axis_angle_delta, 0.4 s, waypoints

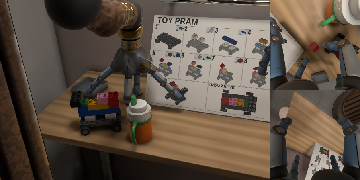R 603 -335 221, 0 0 -100, 0 100 0, 195, tips 0 -110 179, 109 0 179, 0 109 179, -109 0 179. L 542 174 55, -3 5 -100, -88 -47 0, 77, tips 0 48 179, 144 0 159, 0 -48 178, -146 0 157. Base. Camera -314 -594 716, 66 58 -48, 62 -78 -10

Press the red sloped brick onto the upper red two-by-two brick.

right position: 0.0 0.0 -0.1; rotation: -0.80 -0.59 0.03 0.1
left position: -0.1 -0.1 -0.8; rotation: -0.90 0.19 -0.39 0.2; gripper: 7.7; thumb: 0.0 0.0 -0.1; index: 0.2 0.0 -0.2; middle: 0.0 0.0 0.0; ring: 0.0 0.0 0.0
base: -0.1 0.0 0.0
